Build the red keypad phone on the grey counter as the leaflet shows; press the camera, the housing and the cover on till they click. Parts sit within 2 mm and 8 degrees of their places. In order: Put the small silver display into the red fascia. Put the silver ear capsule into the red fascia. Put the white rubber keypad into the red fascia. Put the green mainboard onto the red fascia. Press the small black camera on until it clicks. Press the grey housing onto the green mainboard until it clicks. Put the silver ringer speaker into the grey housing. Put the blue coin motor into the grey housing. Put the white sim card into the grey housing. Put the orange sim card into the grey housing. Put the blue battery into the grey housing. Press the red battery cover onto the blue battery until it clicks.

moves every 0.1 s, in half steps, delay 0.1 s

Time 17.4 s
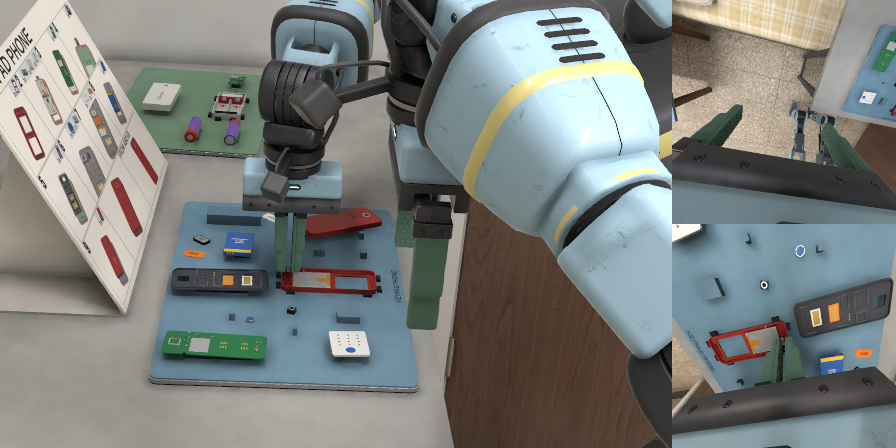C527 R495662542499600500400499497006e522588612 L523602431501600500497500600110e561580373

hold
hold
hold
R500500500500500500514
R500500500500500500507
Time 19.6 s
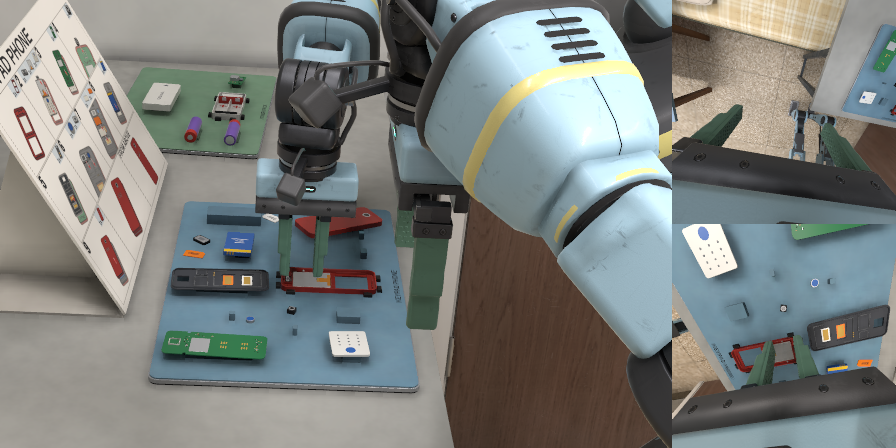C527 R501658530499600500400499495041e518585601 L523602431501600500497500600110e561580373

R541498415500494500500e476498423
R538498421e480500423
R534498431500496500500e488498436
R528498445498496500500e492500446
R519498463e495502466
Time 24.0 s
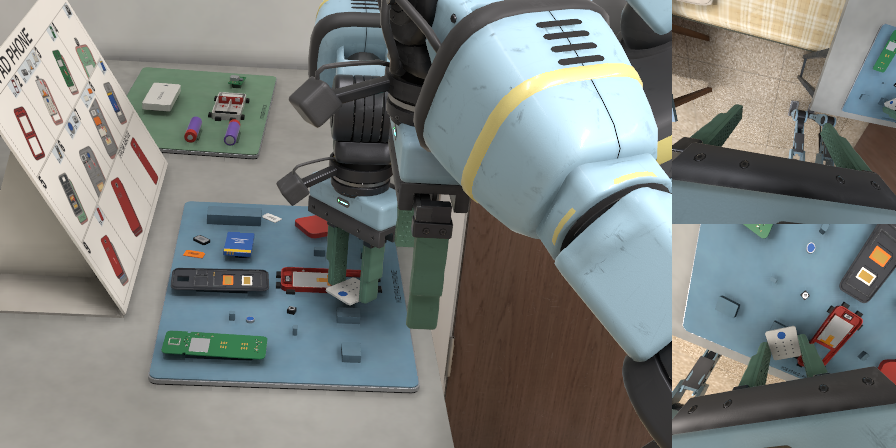C527 R514658529500600500443500582040e520581605 L523602431501600501497499600110e561580373

R500504556502570500500e525496549
R501510544500554500500e521506541
R501512530500538500500e513506524
R502512516502524500500
R500508508502512500500
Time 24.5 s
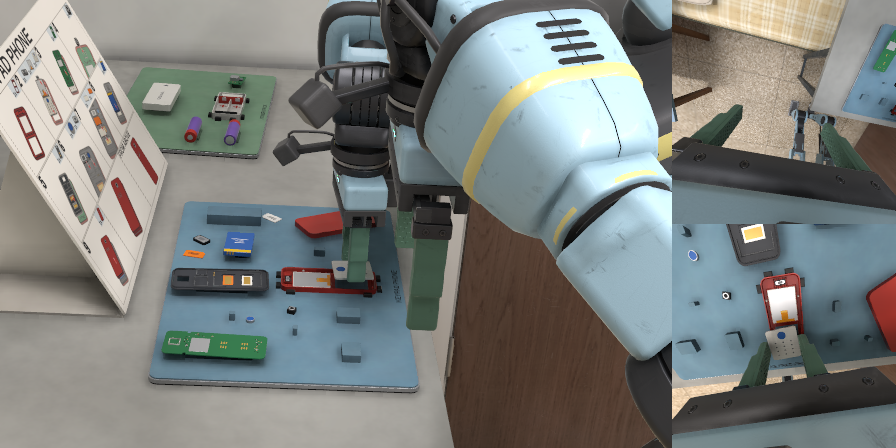C527 R515660541500600500493500600040e525581614 L523602431501600500497500600110e561580373

hold
hold
hold
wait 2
R500506500498500498500
R500512500
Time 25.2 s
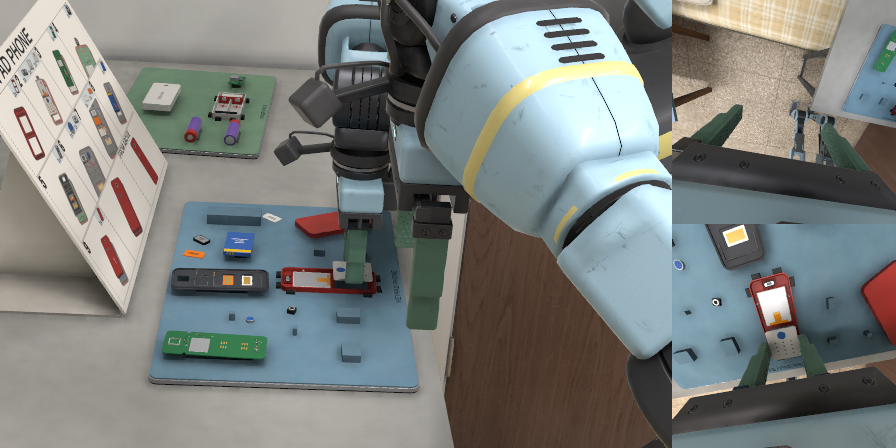C527 R515661541501600500496500600040e525582614 L523602431501600501497500600110e561580373

R500512500
R500508498498500500500
hold
R500502500
hold
R500500500500500500504
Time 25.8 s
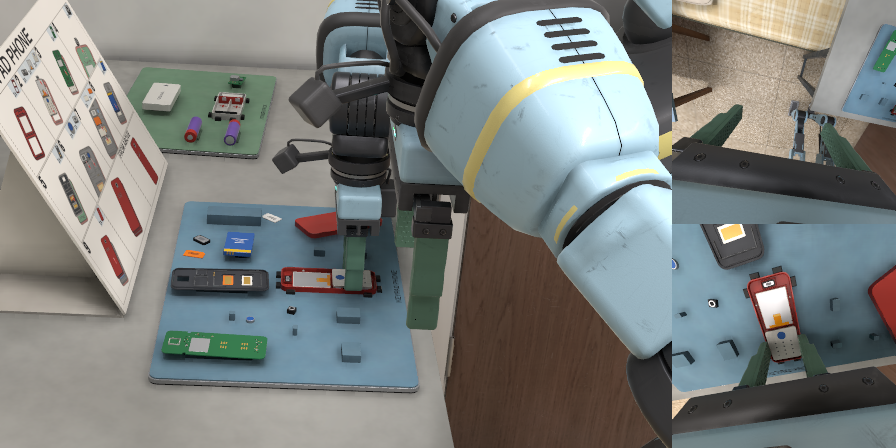C527 R515663541501600499496501600040e525583614 L523602431501600500497500600110e561580373

hold
hold
hold
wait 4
R500492500
R500484500
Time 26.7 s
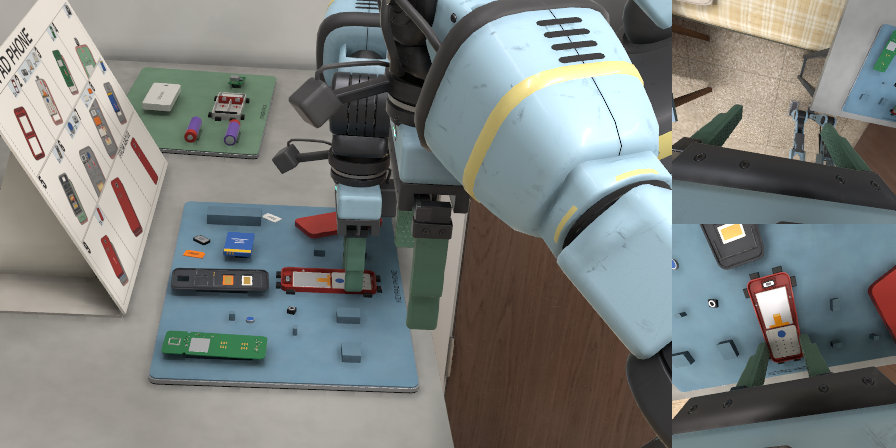C527 R515662541501600499496501600044e525583614 L523602431501600500497500600110e561580373

R496480494
R488480488
R477484473
R463492459500502500513
R452498444
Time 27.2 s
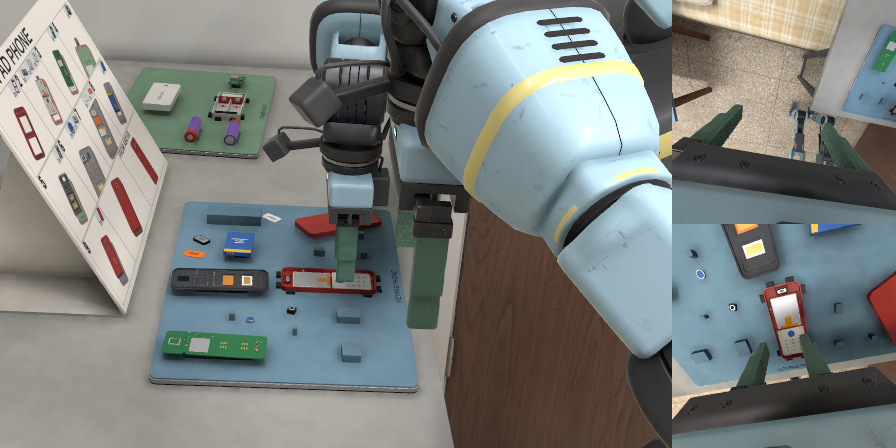C527 R510658536501600499497501600046e522581609 L523602431501600500497500600110e561580373

R442500436500502500500e468500427
R438500430
R436500426500502502500
R436500426500504502500
R436500426
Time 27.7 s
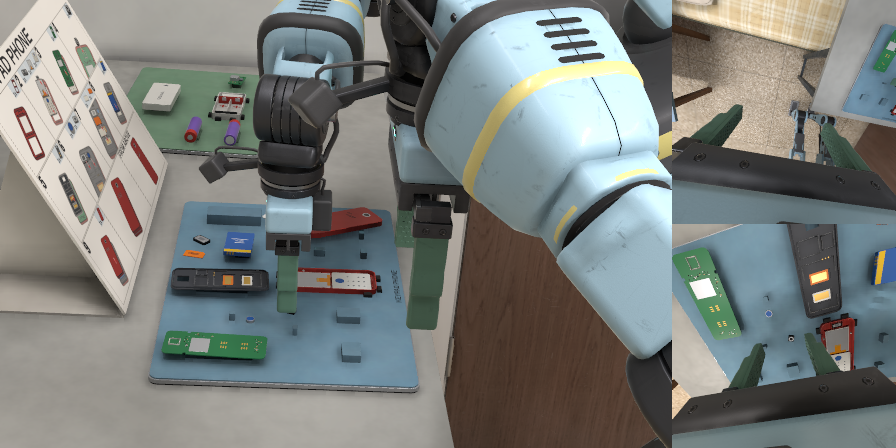C527 R493658516501600499499501600057e514583588 L523602431501600500497500600110e561580373

R440500432500502502500
R446500440
R457500453500502502500
R469500467
R481500481
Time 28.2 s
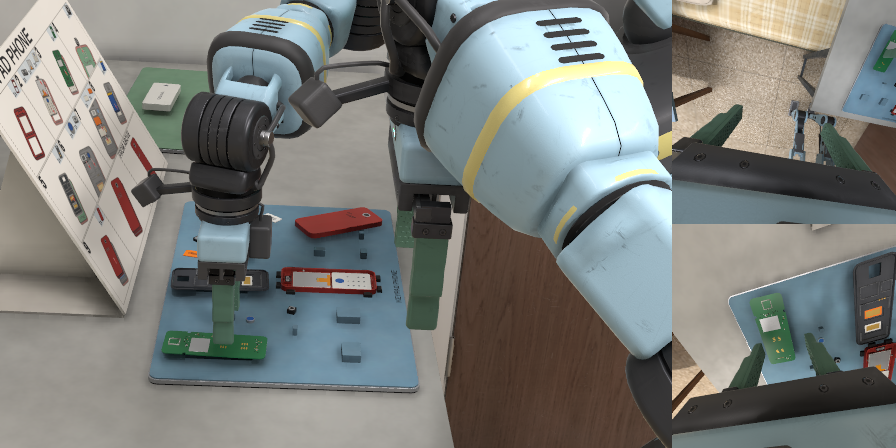C527 R480658501501600499501501600057e512588570 L523602431501600500497500600110e561580373

R490500492
hold
hold
R500500500
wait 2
R500510500500500500497
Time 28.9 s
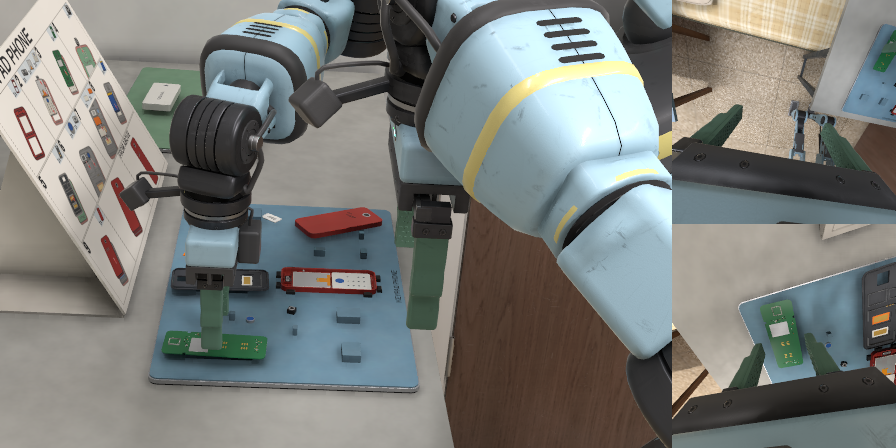C527 R478658500500600499501501600057e512588569 L523602431501600500497500600110e561580373

R500520500500500500496
R502522500
R502516498
R500510498
R498506500
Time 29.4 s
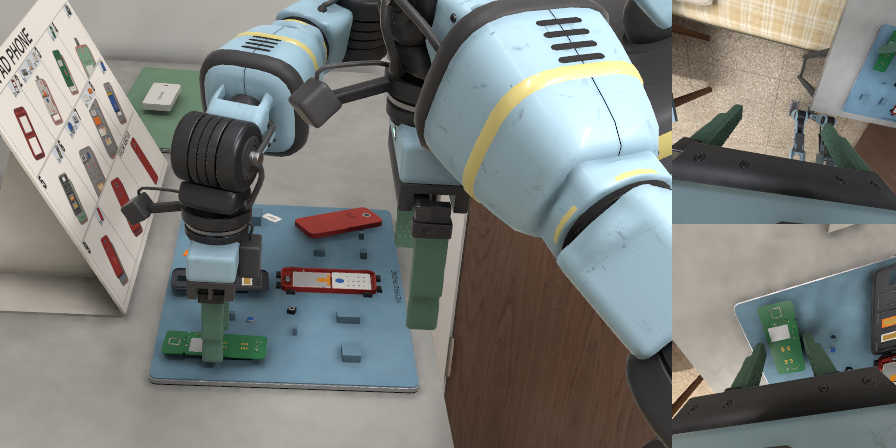C527 R479662500500600499501501600053e511591568 L523602431501600500497500600110e561580373

hold
hold
R500498500500500500497
hold
R500500500500500500497
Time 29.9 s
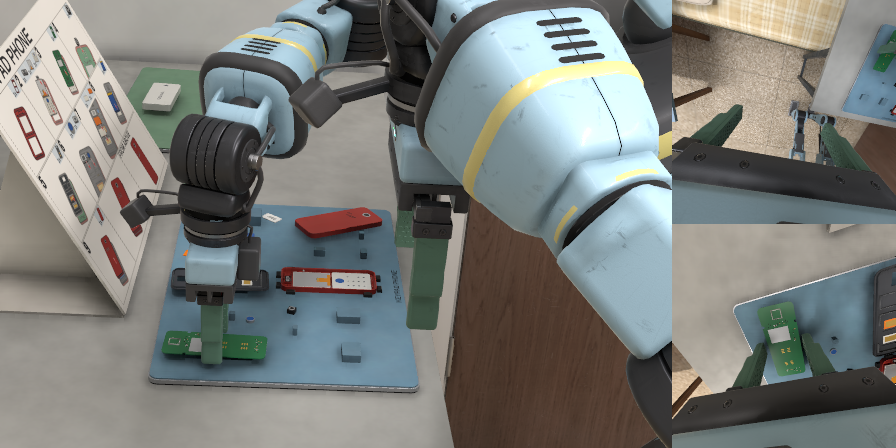C527 R478662500500600499501501600050e511591568 L523602431501600500497500600110e561580373

hold
R500500500500500500497
hold
R500500500500500500497
hold
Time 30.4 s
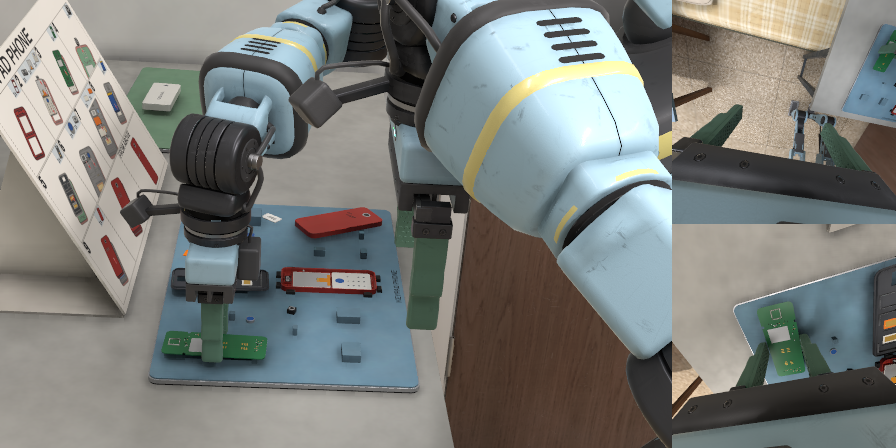C527 R478663500500600499501501600043e511591568 L523602431501600500497500600110e561580373

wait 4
R500498500
R500494500
R500486500
R502480502
R504480506
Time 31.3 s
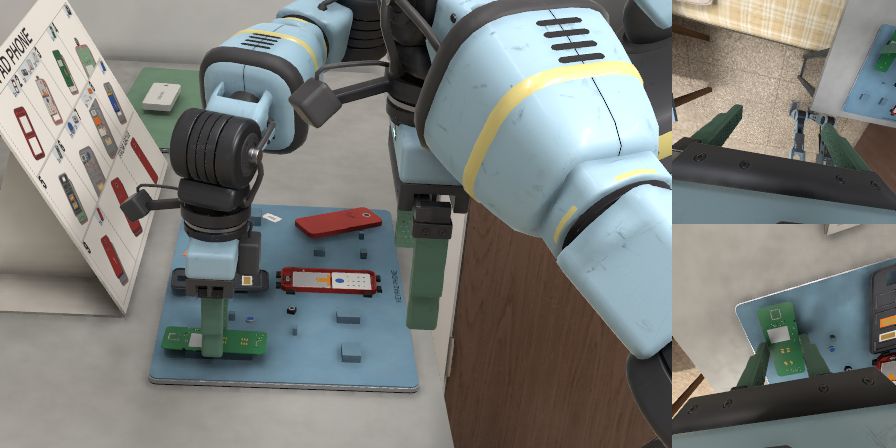C527 R478660500500600499501501600043e511589569 L523602431501600500497500600110e561580373

R510486512
R519492527
R529496541
R538500553500498500500e508478560
R546500563
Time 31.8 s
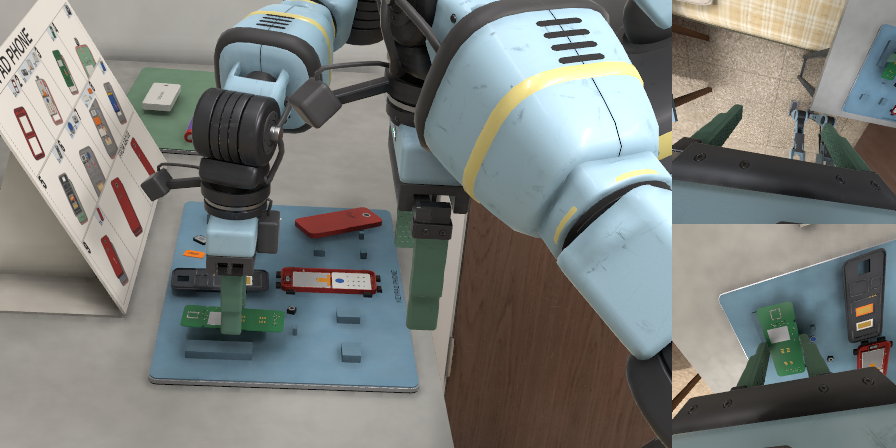C527 R485658509500600499500501600043e512585579 L523602431501600501497499600110e561580373

R550500572500498498500
R552500574500498498500
R552500574502496500500
R552500574
R550502568500498498500
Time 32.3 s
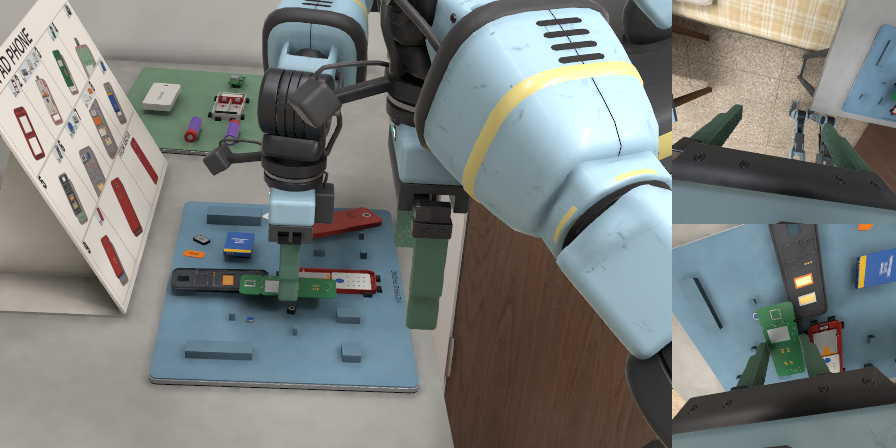C527 R499658529500600500498500600043e518582601 L523602431501600501497499600110e561580373

R544504559500498498500
R535510547
R523514533
R513512518e508498512
R506506508
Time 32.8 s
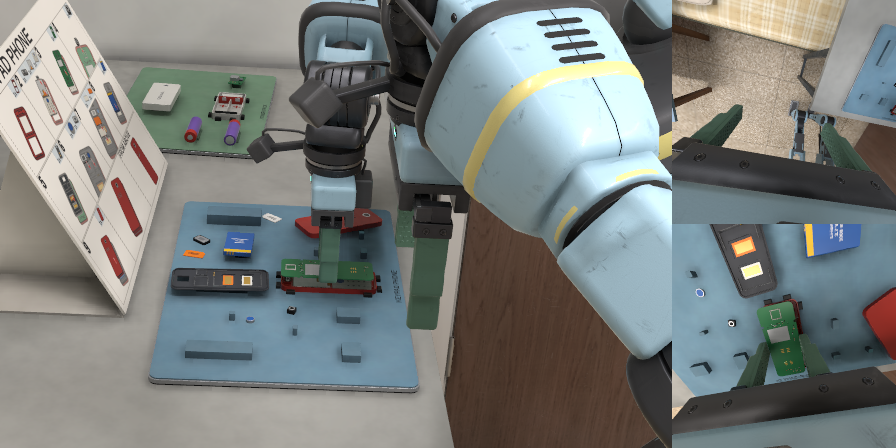C527 R508660541500600499497501600043e524582613 L523602431501600501497500600110e561580373

R502502504
hold
hold
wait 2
R500506500
R500510500
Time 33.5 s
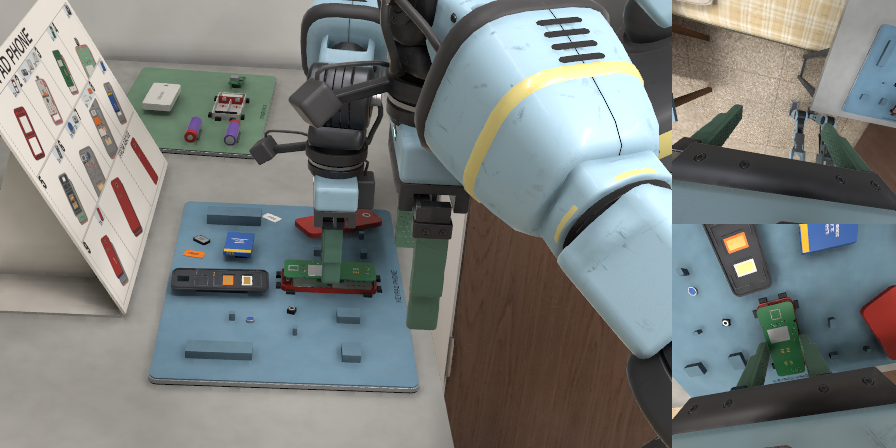C527 R508661541500600500497500600043e524582613 L523602431501600500497500600110e561580373

R500510500
R500508500
R500506500
hold
hold
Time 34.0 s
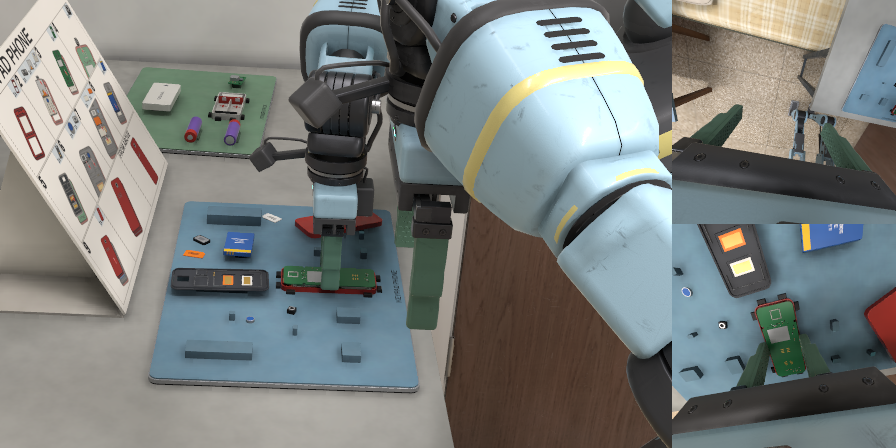C527 R508663541500600500497500600043e524583613 L523602431501600500497500600110e561580373

R500500500500498500504
hold
hold
hold
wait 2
R500492500
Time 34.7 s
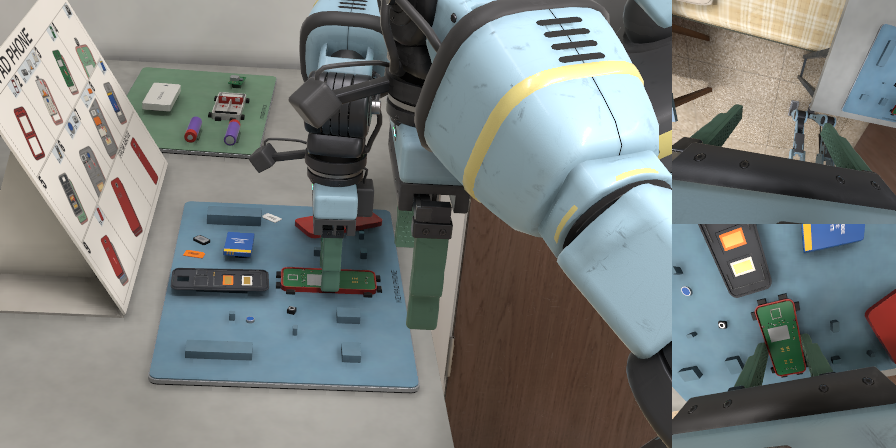C527 R508663541500600500496500600047e524584613 L523602431501600500497500600110e561580373

R500484498500502500500
R498478496500506500500
R494480492500510500500
R489486482500520500500
R483492469500532500476
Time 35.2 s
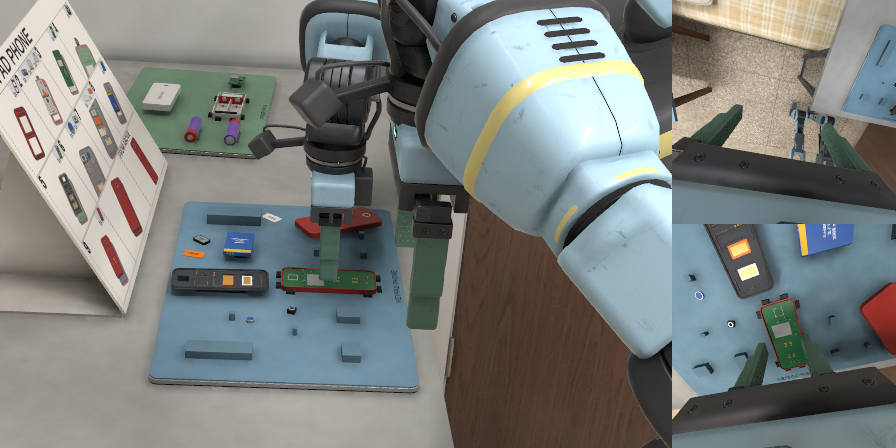C527 R507658539500600500505500600047e523581611 L523602431501600500497500600110e561580373

R477496459500542500500
R473498453500550500500
R473500453500550500500e480494447
R475504455500548500500
R481506465500538500500
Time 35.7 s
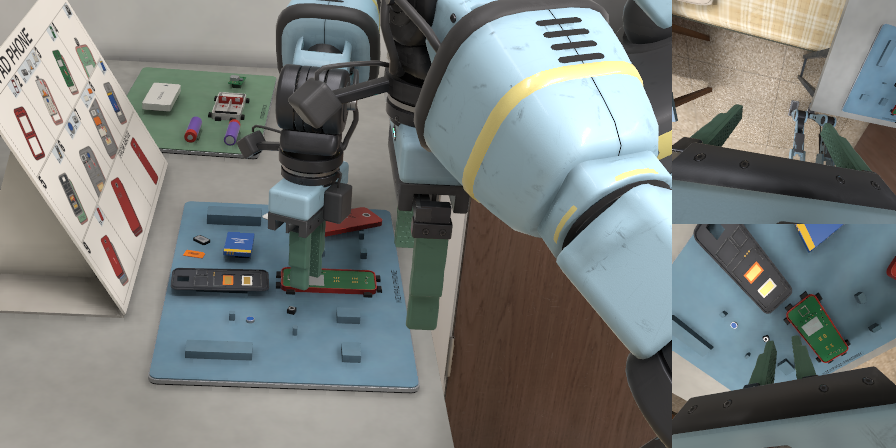C527 R500658527501600499548500588023e518581599 L523602431501600500497500600110e561580373

R487506476500526502500
R492504486500516502500
R496504494500508500500
hold
hold
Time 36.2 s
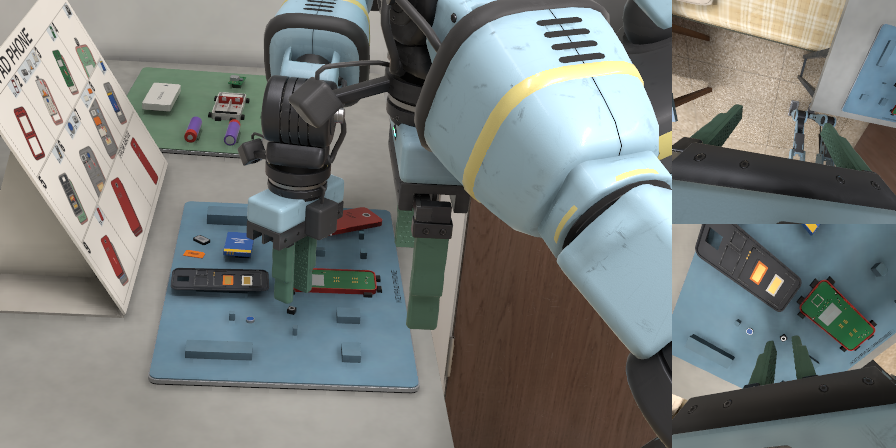C527 R498659523501600499560500580023e516581595 L523602431501600500497500600110e561580373

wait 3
R500500500500476500497
R500502500500452500496
R498504500500444500497
R498504500500448500500
R500510498500468500500
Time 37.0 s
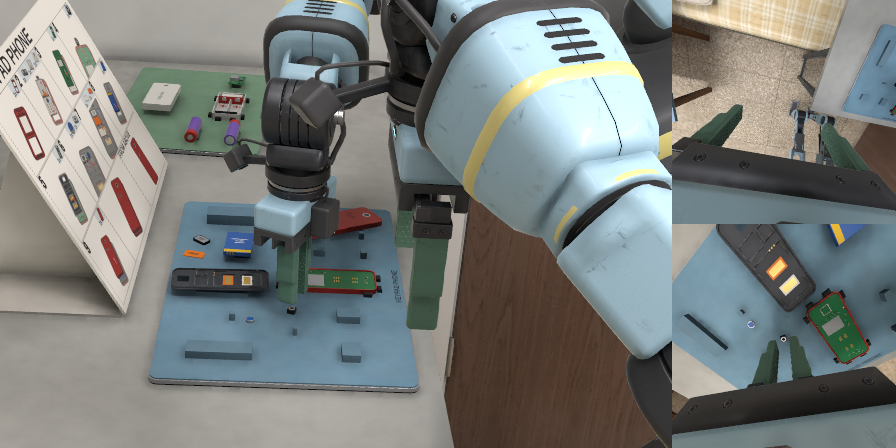C527 R497660523500600500530500595017e516583595 L523602431501600500497500600110e561580373

R502516498
R500516500
R500512500498500500500e500500500
R500510500
R500506500500500500500
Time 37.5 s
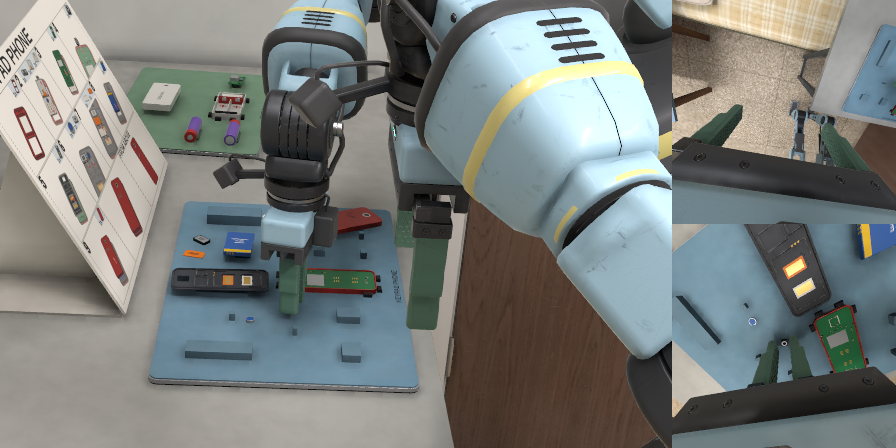C527 R498663523500600499521501598017e516585595 L523602431501600500497500600110e561580373

R500504500
R500502500500500500497
R500502500500500500496
hold
R500500500500500500497
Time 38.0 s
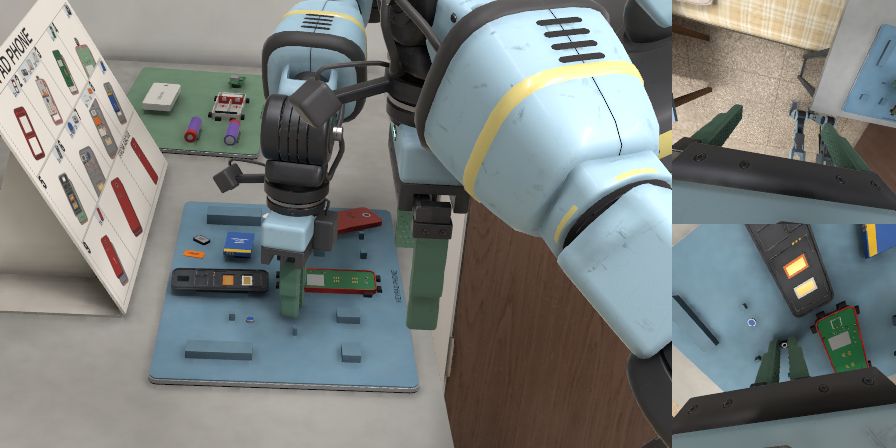C527 R497664523500600499521501598013e515585594 L523602431501600500497500600110e561580373

hold
R500500500500500500497
hold
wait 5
R500498500
R500494500
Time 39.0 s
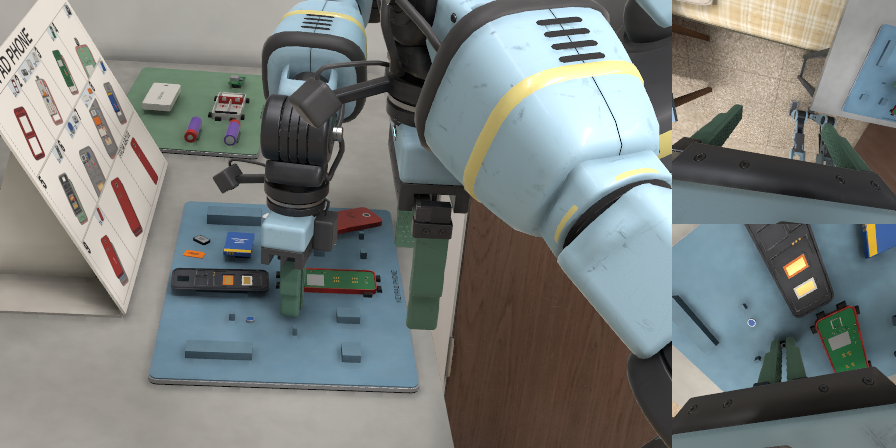C527 R498664523500600499521501598008e515585594 L523602431501600500497500600110e561580373

R500486500
R500478502
R500476512500496500500
R499478524500490500500
R499486544500482500500
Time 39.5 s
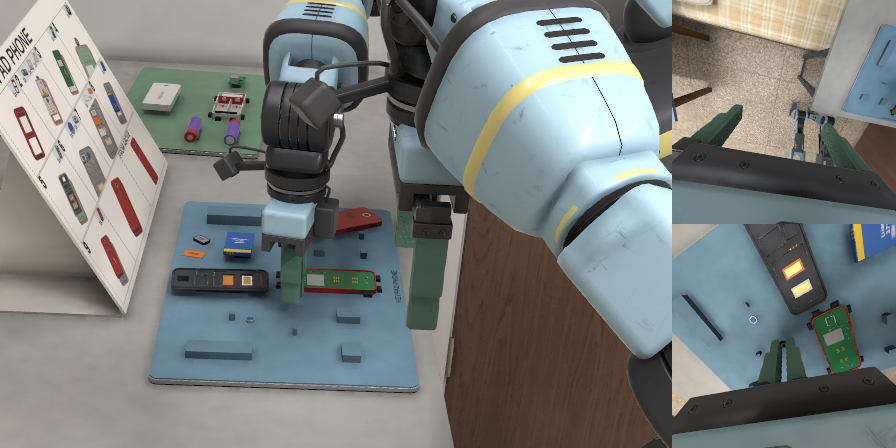C527 R497659525500600499518501598008e517582598 L523602431501600501497500600110e561580373

R498494562500476500500
R498504564500474500500
R498512554500478500500
R499512534500486500500
R500508516502494500500
